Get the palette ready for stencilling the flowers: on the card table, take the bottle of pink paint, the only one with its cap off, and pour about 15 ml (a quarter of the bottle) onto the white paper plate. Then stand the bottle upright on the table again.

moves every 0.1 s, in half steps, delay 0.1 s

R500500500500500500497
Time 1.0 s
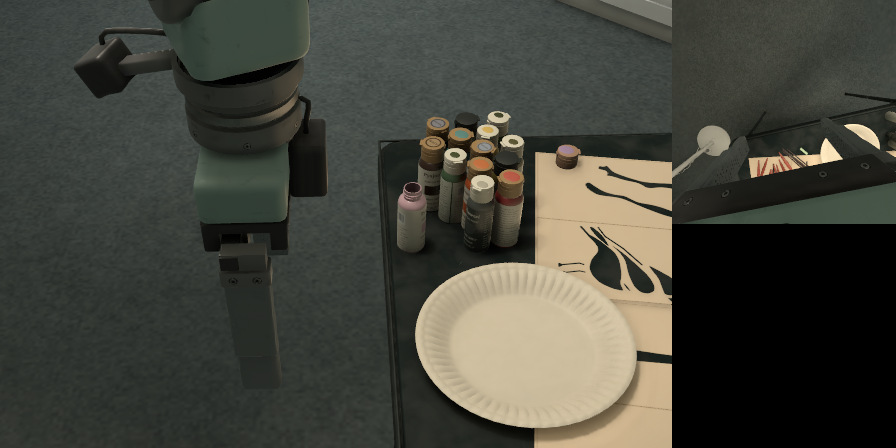C541 R485610352500600500500500600110e463537402

R502506506501498497500
R505516515504494494487
R510534537510486491500
R515554558516478484474
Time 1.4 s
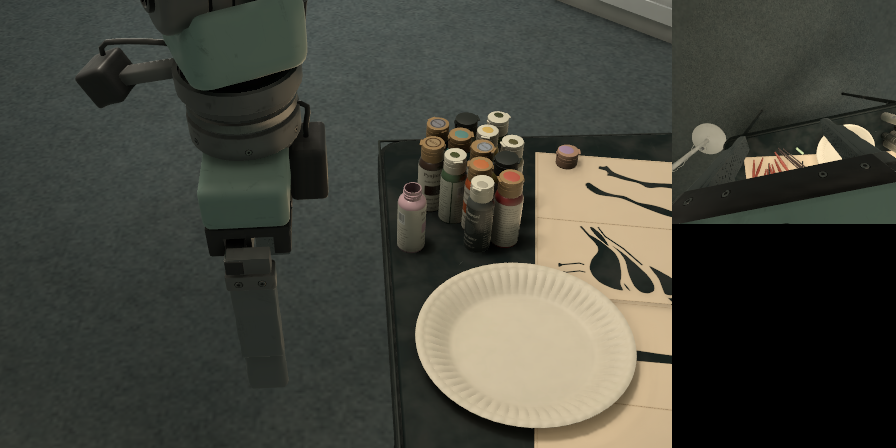C541 R486614356503600504495496600101e462539403

R521572584522470476500
R528580600526466469478
R532580612528466464500
R534576617528466462481
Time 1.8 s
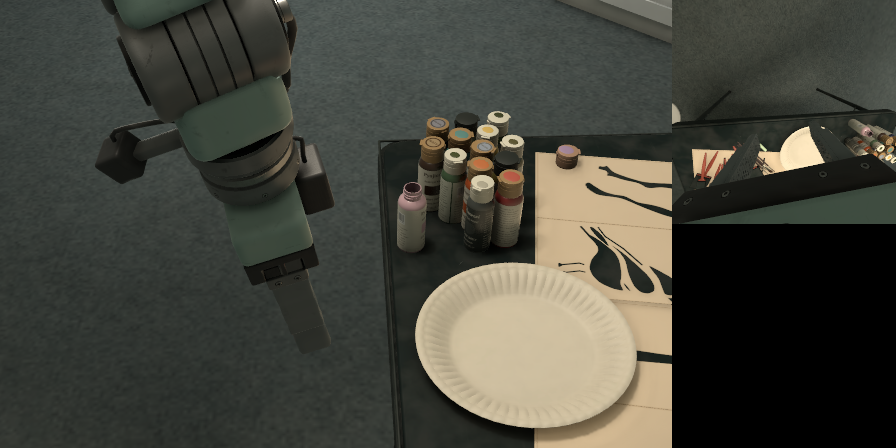C541 R492630375520595524470483594070e456551408

R534568619527466460500
R537562622526468456493
R537556622525472454500
R539550628524474452500
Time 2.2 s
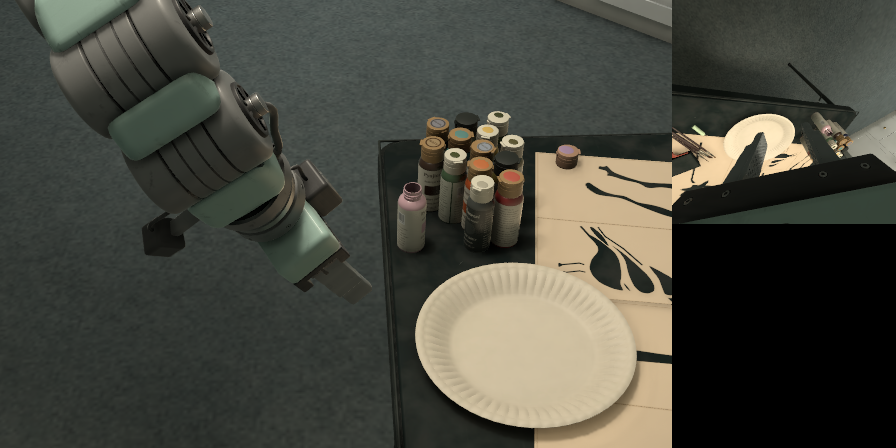C541 R499643401539579547444480580054e450565413

R542540623522476451500
R541536619519478450500
R539528607517482455500e481562512
R533520588515488462500e483550507
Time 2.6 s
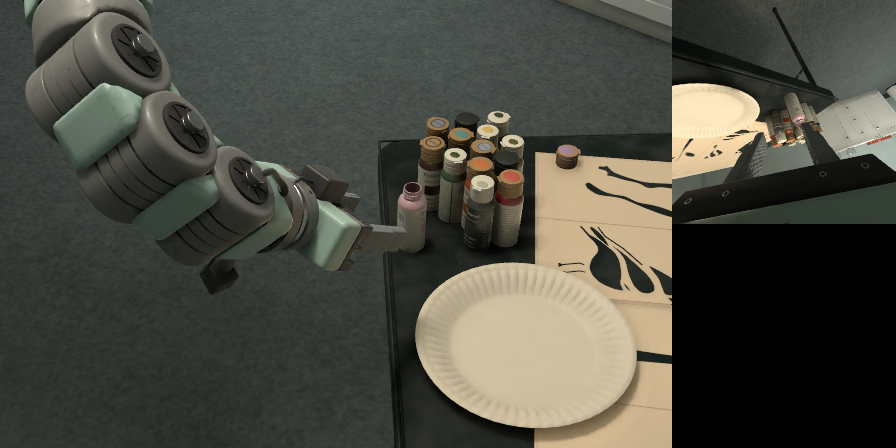C541 R508651426553555565427492567054e446580418

R523512558510494472500e492540507
R514508537506496481500e499528509
R506502517503498491500
R502500506
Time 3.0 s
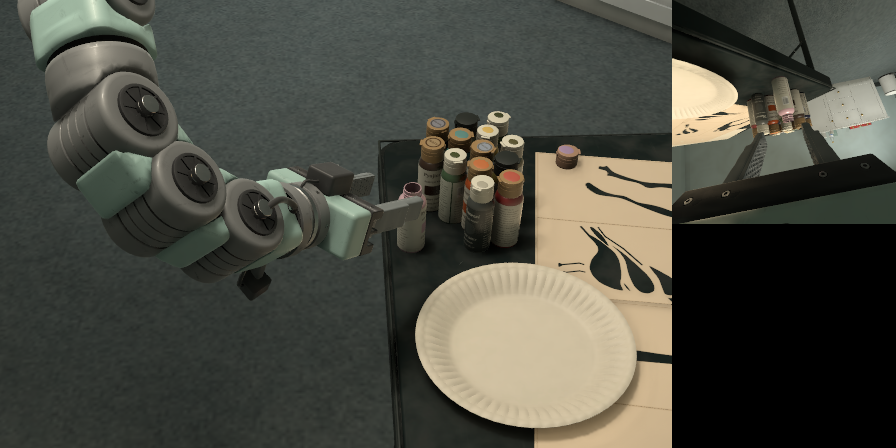C541 R512653435559542569424500565054e445587419

hold
hold
R499502498
R499510503
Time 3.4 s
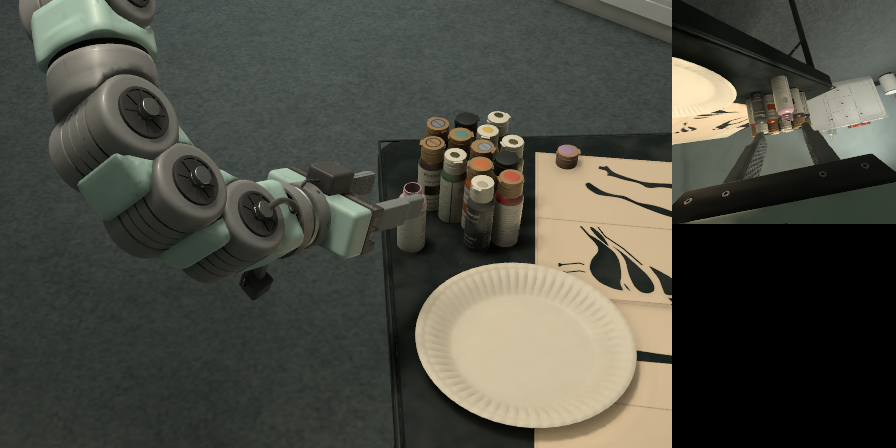C541 R512653435559542569424500565054e446587419

R501520508
R506536517
R512550525
R519556532
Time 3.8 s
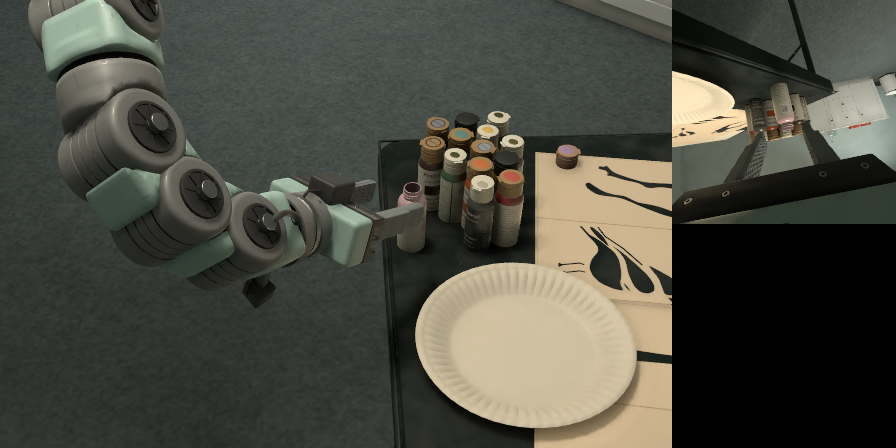C541 R513660438559542569424500565054e448591420

R524554534
R528546533
R528538535
R525530532e539512517
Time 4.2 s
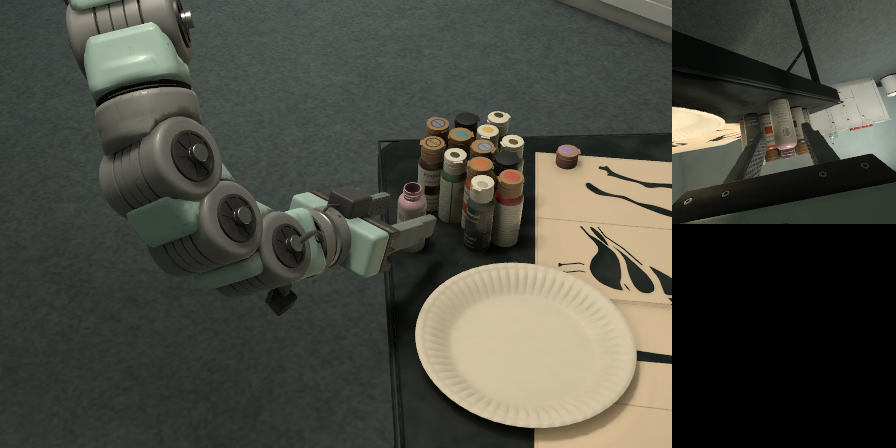C541 R518669446559542569424500565054e454595422

R520522523e535504512
R516514516e528496502
R510510511e516500503
R506506506e505506509
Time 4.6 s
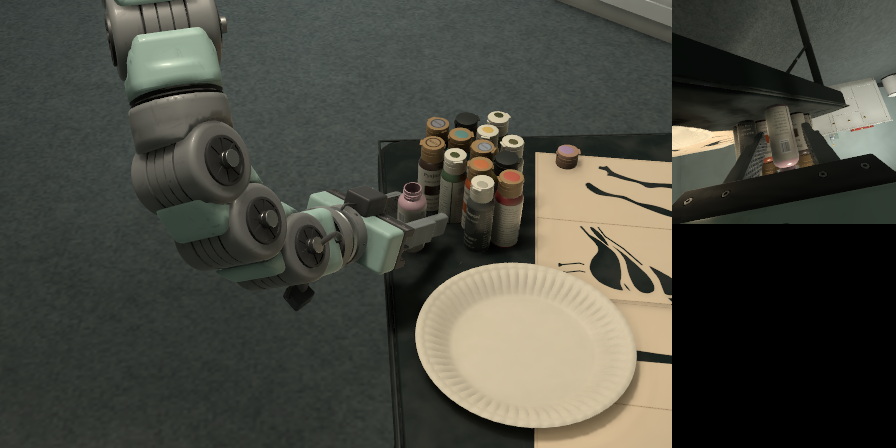C541 R521672450559542569424500565054e460596424

R501504504
hold
R502500499500500500473
hold
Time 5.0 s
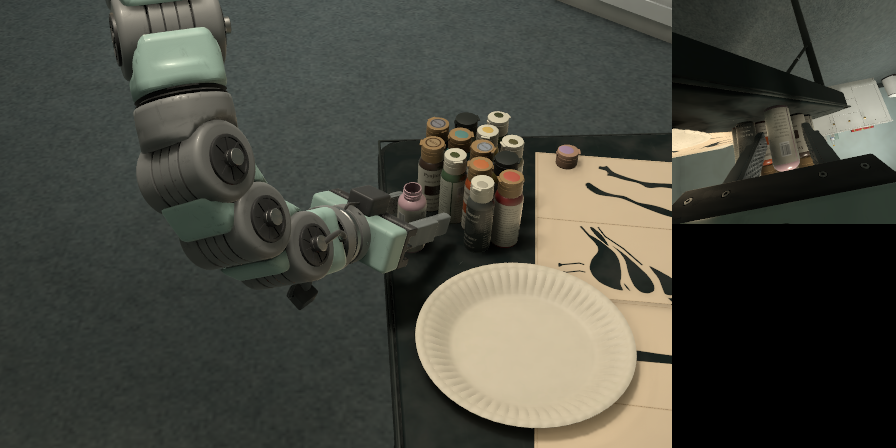C541 R521673450559542569424500565054e460596425

hold
hold
hold
hold
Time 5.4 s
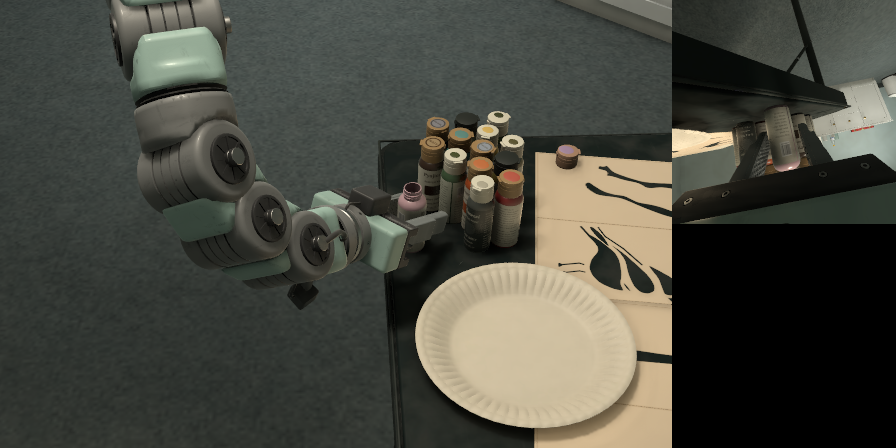C541 R522673450559542569424500565036e460596425

hold
hold
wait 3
R499496496e510482478
R499486492e518462458
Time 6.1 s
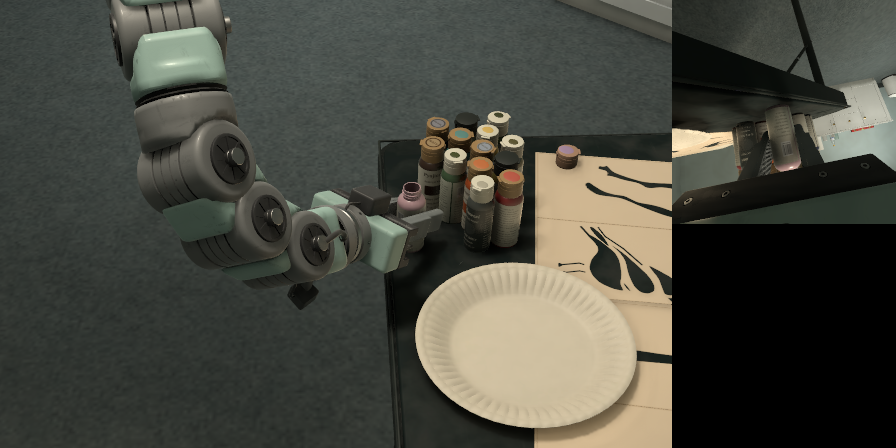C541 R522673450559542569424500565032e461595423

R500470485503504503500e521446443
R500460481508508506500e513444450
R505462477513516508500
R508468479521522512500
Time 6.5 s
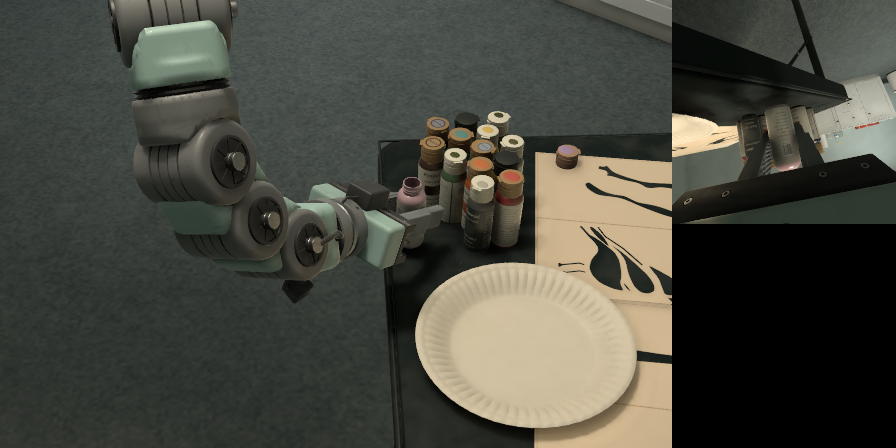C541 R521667447561542567428496569032e463584413

R511476475524528515500
R514480472526532517500
R521482462527534519500
R528484455527534519500
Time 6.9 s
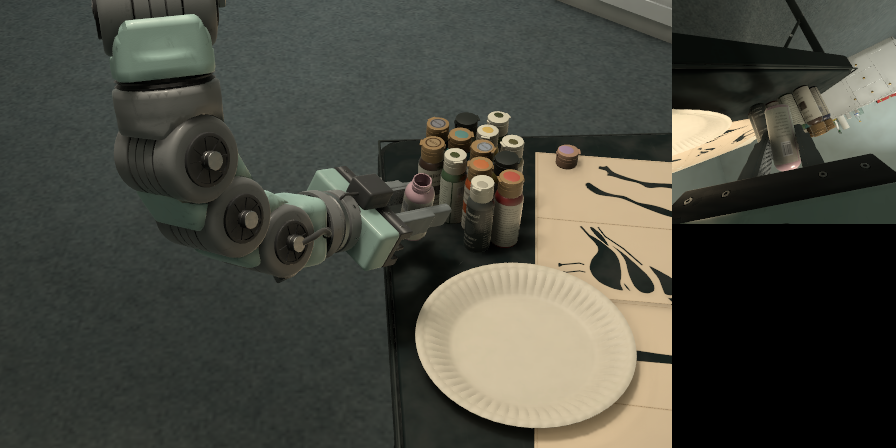C541 R524662442570538560445475580032e461581410

R533486452526534517500
R535492451526534517500
R538500450527534519500
R540506449527534519500
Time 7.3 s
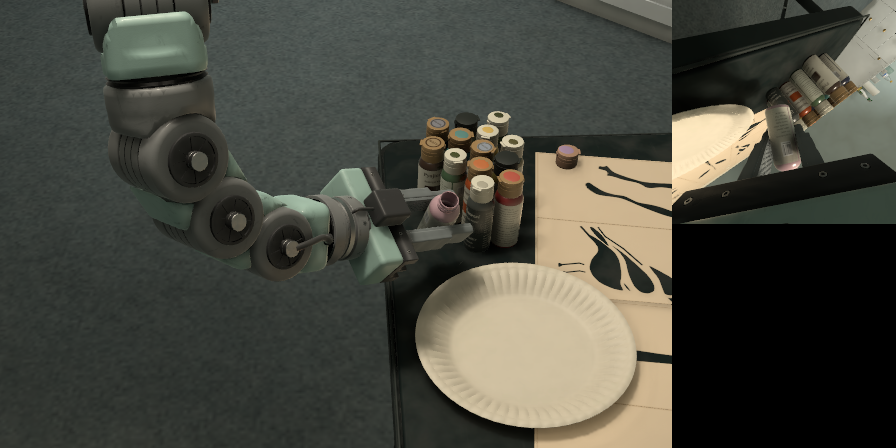C541 R531660431579537549471453583032e461581409

R541512451525534517500
R537516450523534518500
R530518457519530515500
R523518467514524512500
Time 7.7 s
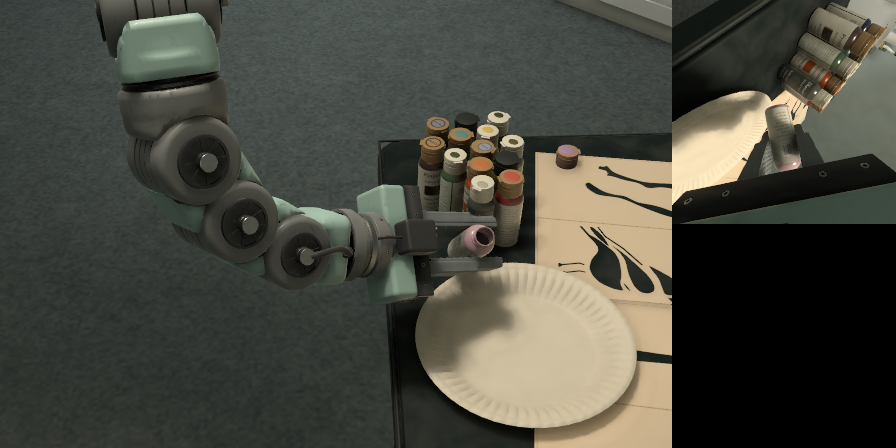C541 R539663421584540537497436576032e463583412

R513516481511516509500
R507512489506510506500
R503506495
R502502499500502500500
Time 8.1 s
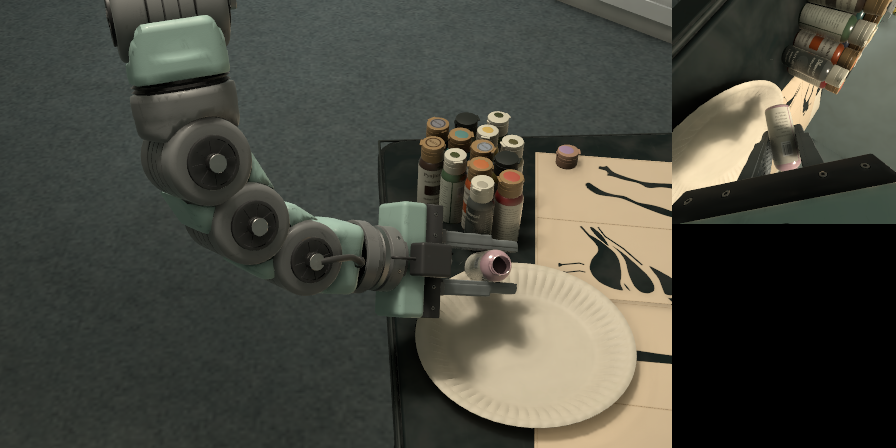C541 R542666417585542531508431572032e464584413

hold
hold
R500498500
hold
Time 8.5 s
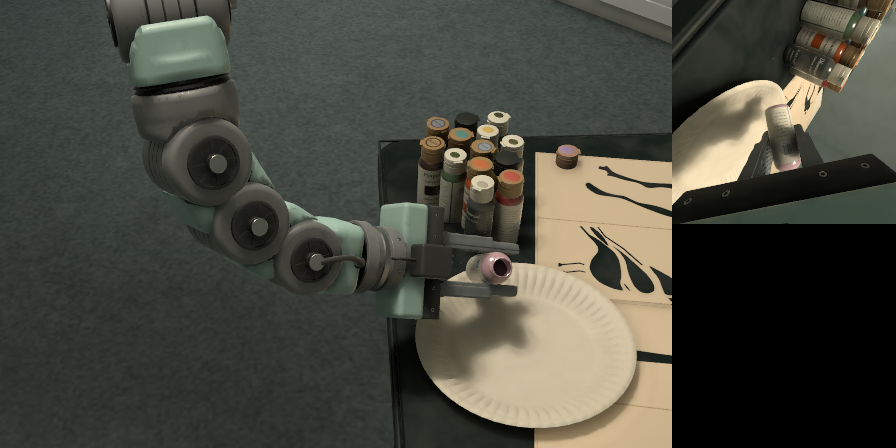C541 R542666417586542530509431572032e463585413

hold
hold
hold
hold
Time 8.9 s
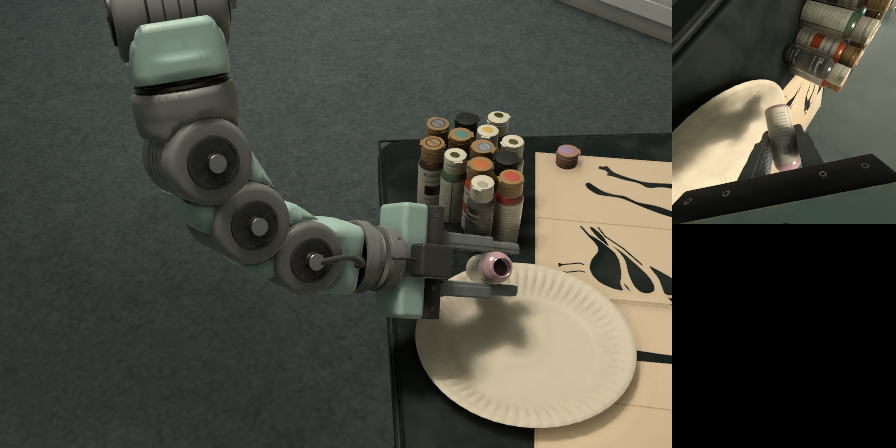C541 R542665417585542530509431572032e463585413

hold
hold
hold
hold
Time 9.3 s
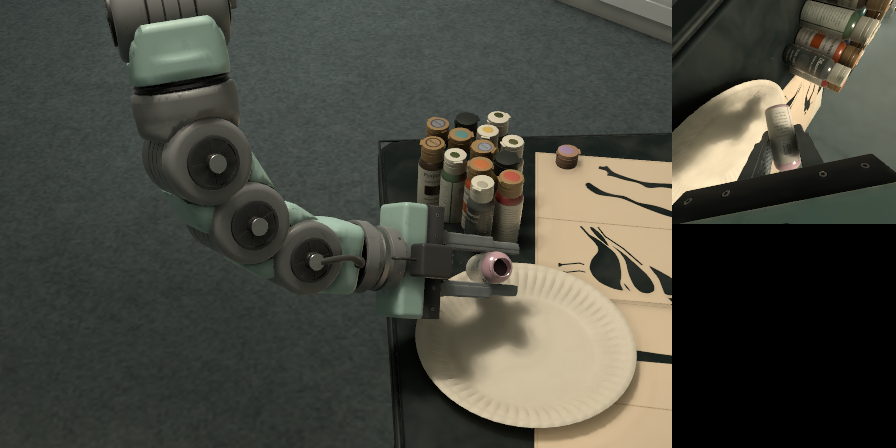C541 R542665417585542530509431572032e463585413

hold
hold
hold
hold
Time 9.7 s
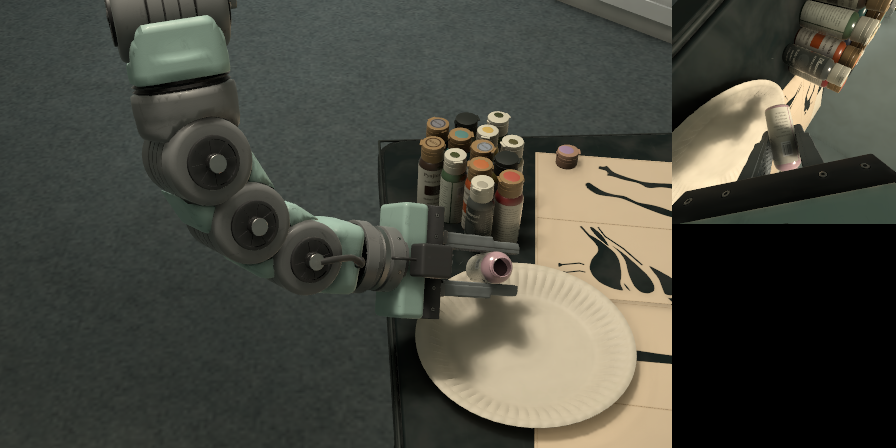C541 R542665417585542530508431572032e463585413

hold
hold
hold
R500502500505502503500
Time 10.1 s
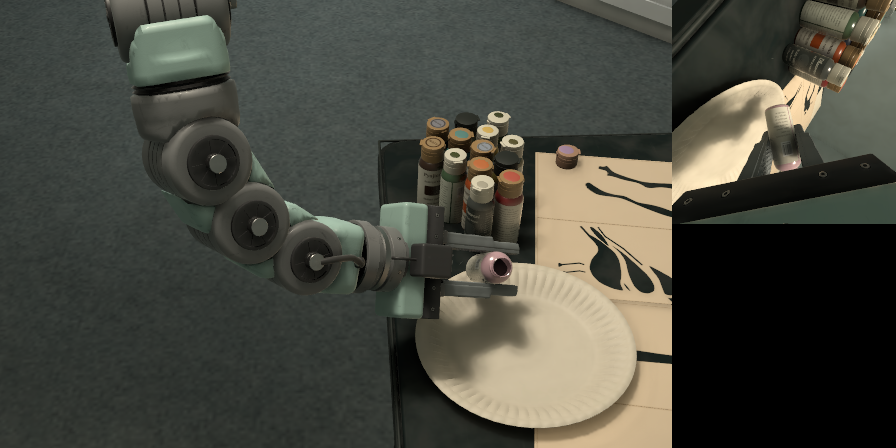C541 R542665417585542530508431572032e463585413

R501502502510504505500
R502504506519510506500
R504504505528514508500
R502506508533516512500
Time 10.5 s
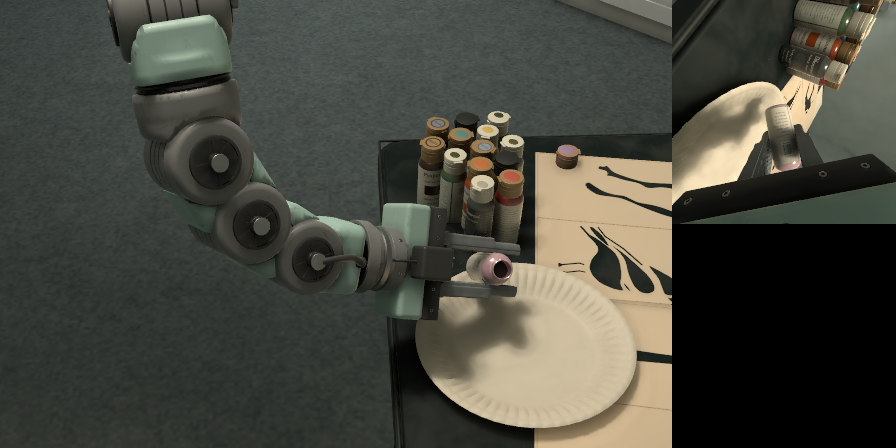C541 R542666418585542531515424563032e464586414

R506504504536518514500
R507500502540520514500
R505502503540520514500
R504502501540520514500
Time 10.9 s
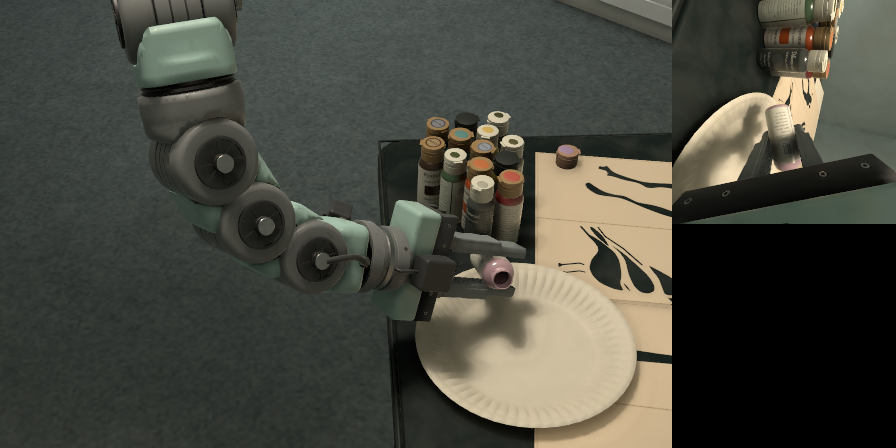C541 R543667419585542531530412537032e465586415

R506502500538520513500
R506500500536520514500
R507496496533516512500
R505496496526512508500
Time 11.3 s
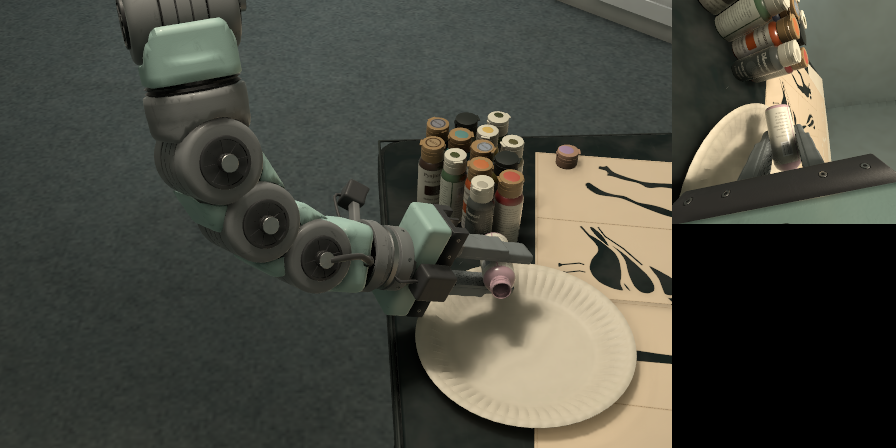C541 R544667419585542530542410507032e466586415

R503500501516508505500
hold
hold
R500500500500500500500
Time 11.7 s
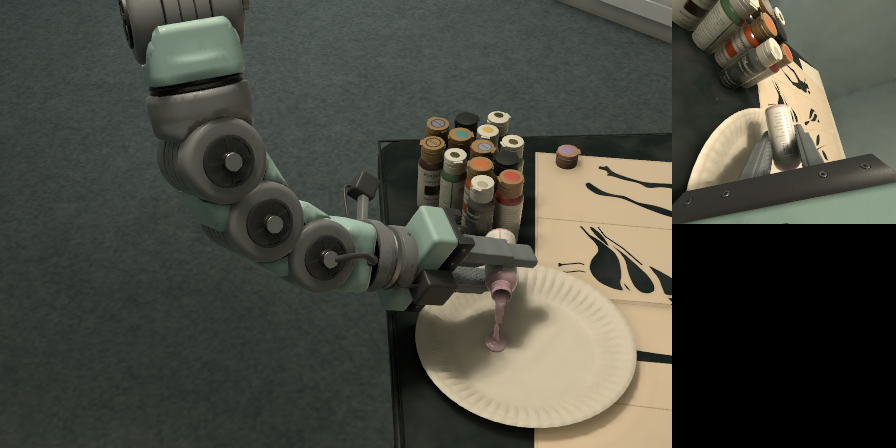C541 R545667419585542530546411496032e466586415

hold
hold
hold
hold
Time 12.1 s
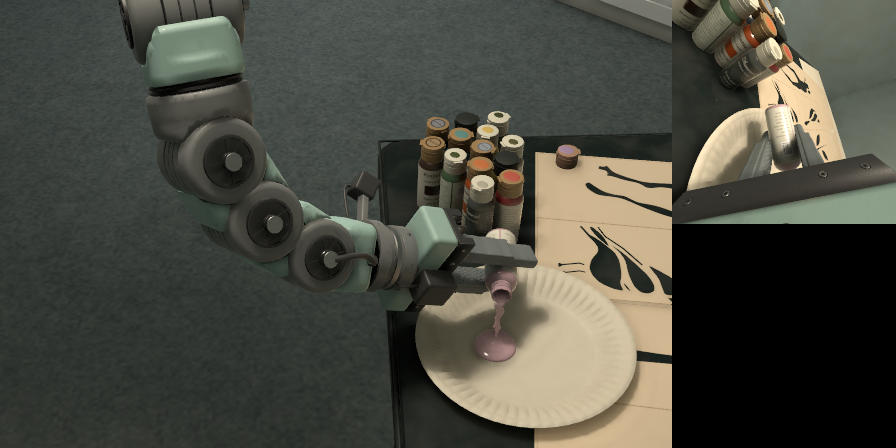C541 R545667419585542530546411496032e466586415

hold
hold
hold
hold
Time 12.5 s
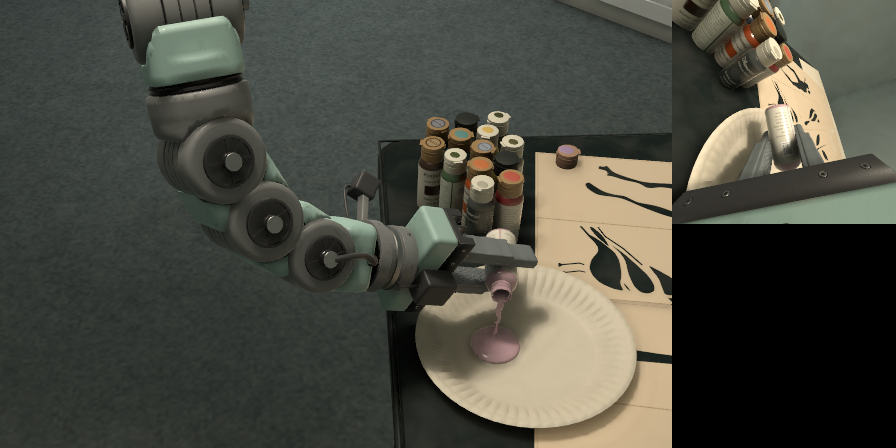C541 R545667419585542530546411496032e466586415

hold
R498500501491496497500e505500503
R496500501480490492500
R496500501467484488500
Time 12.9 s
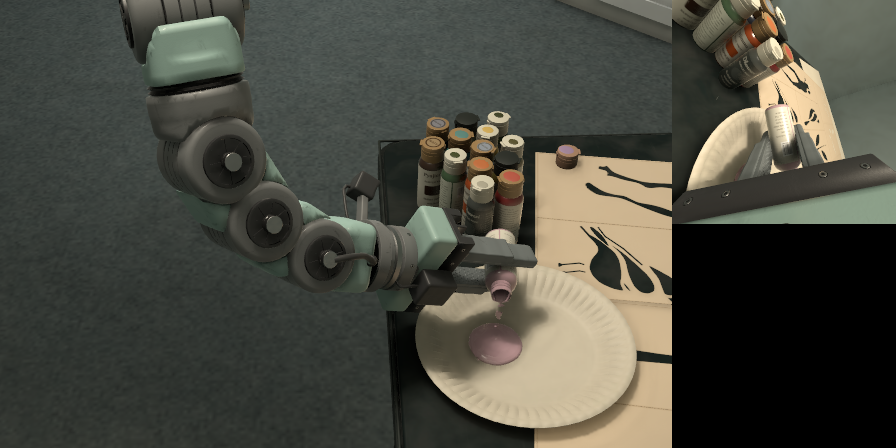C541 R545667419585542530544410501032e466587416

R491500499457480484500
R492498496453476484500
R493498498453476484500
R494498496453476484500e502494493
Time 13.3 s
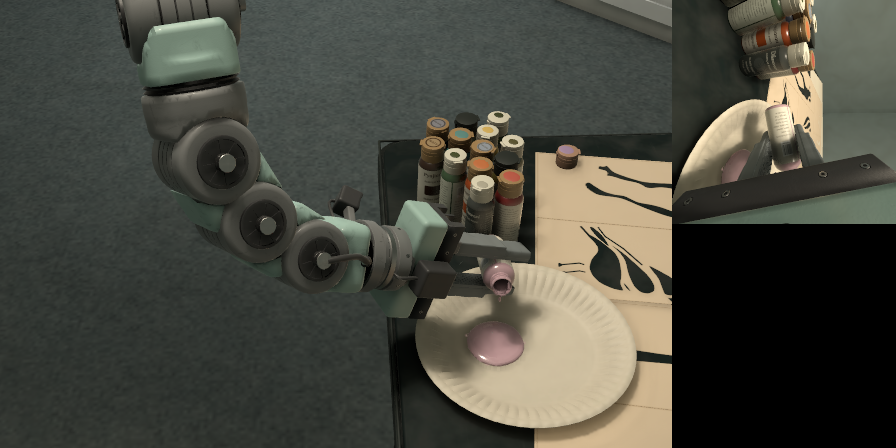C541 R543667419585542531531411535032e464586415

R494496494455478485500
R496494495460480486500
R495496497467484490500
R497498499479488492500
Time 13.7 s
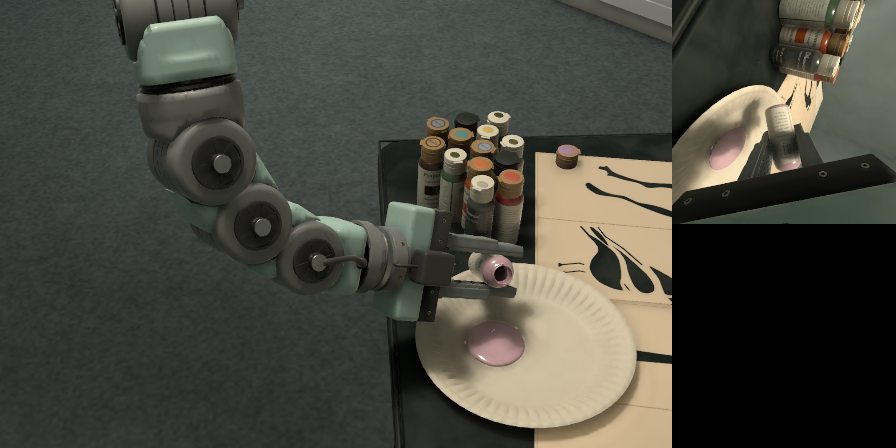C541 R542666417585542530514425564032e465584413

R499496496486492496500
R499498498493496498500
hold
hold
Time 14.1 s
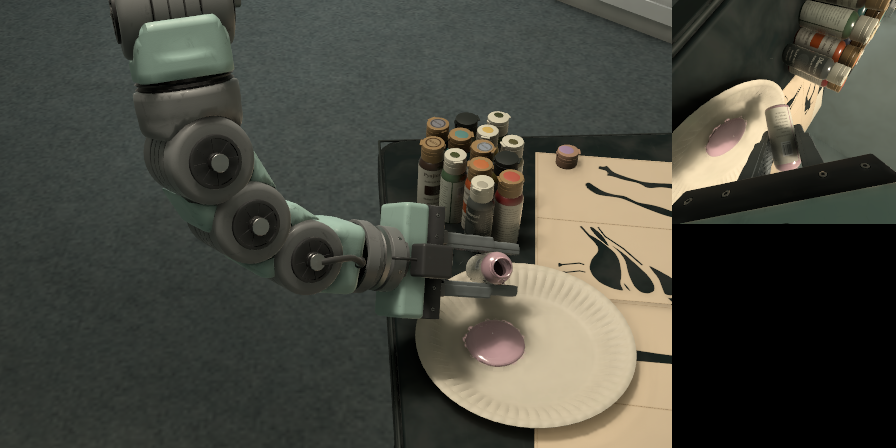C541 R542665417585542531509430571032e464584413

hold
hold
hold
hold
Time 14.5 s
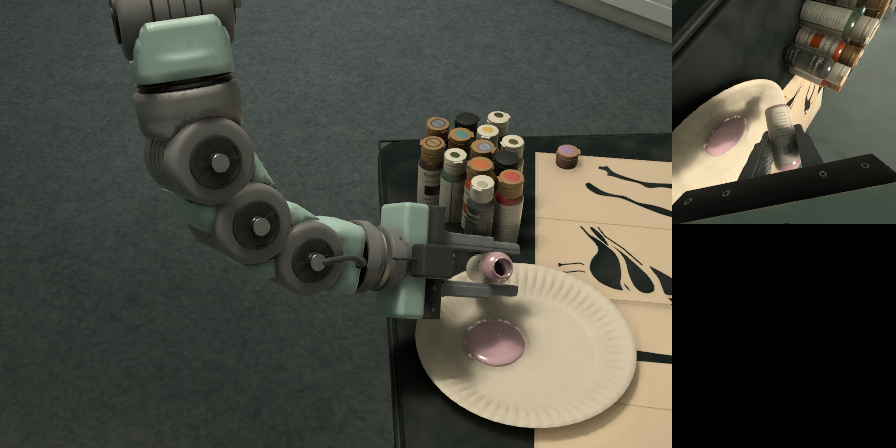C541 R542665417585542531509430571032e464584413

hold
hold
hold
hold
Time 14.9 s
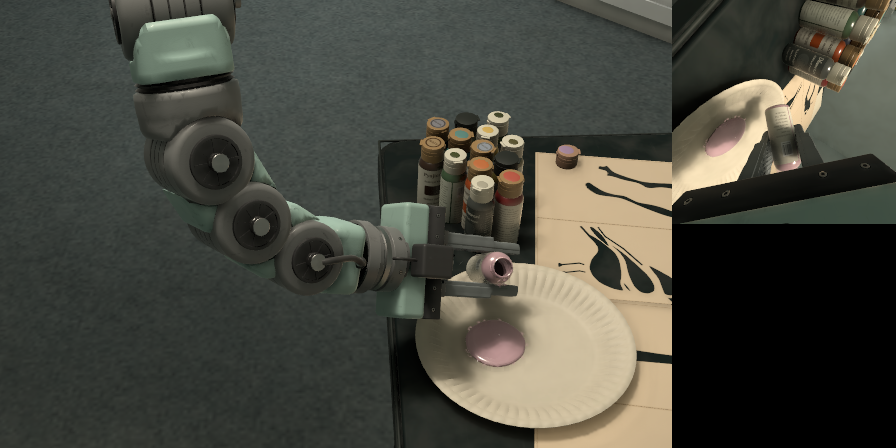C541 R542665417585542531509430571032e464584413

hold
hold
hold
hold
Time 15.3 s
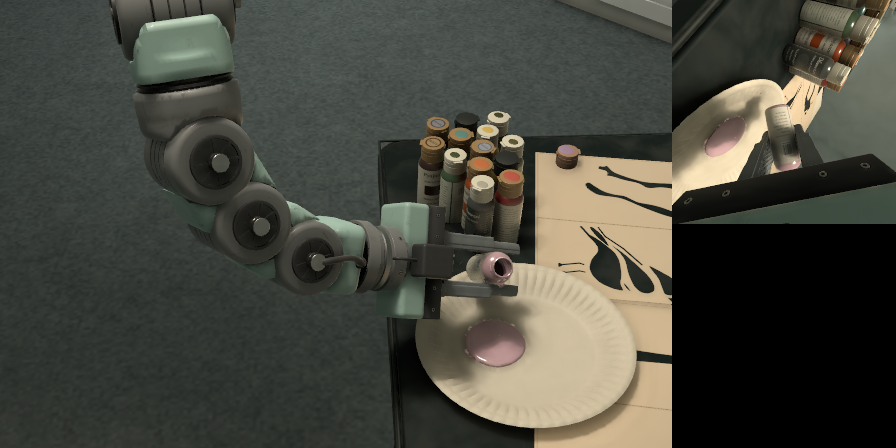C541 R542665417585542531509430571032e464584413

hold
hold
hold
hold
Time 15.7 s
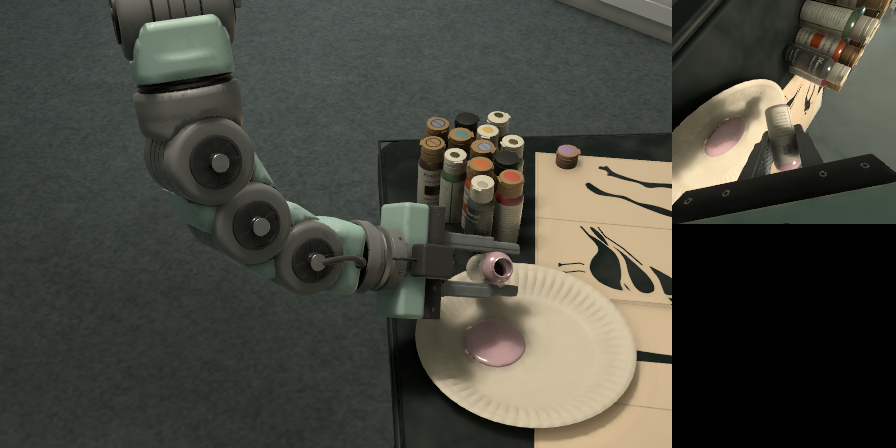C541 R542665417585542531509430571032e464584413

R497498503497498499500
R496494508495494497500
R492490513492490494500
R487484519489484491500
